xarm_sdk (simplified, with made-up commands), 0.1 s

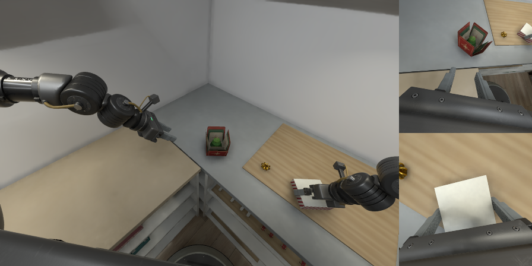R 425 -391 831, 34 4 -94, 9 -100 -1, 110. L 506 181 999, 38 -52 -77, -80 -60 0, 45. Base. Camera 130 13 1423, 68 10 -73, 14 -99 0
right.set_servo_cartesian([424.5, -391.4, 831.4, -179.5, -19.8, 5.1])
right.set_gripper_position(850)
left.set_servo_cartesian([505.8, 180.9, 998.8, -179.9, -40.0, -53.5])
left.set_gripper_position(349)
base.move(0.0, 0.0, 0.0)

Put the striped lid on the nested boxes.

right.set_servo_cartesian([424.6, -392.5, 829.1, -179.6, -19.7, 5.2])
right.set_gripper_position(819)
left.set_servo_cartesian([505.4, 180.3, 999.1, -179.8, -40.0, -53.5])
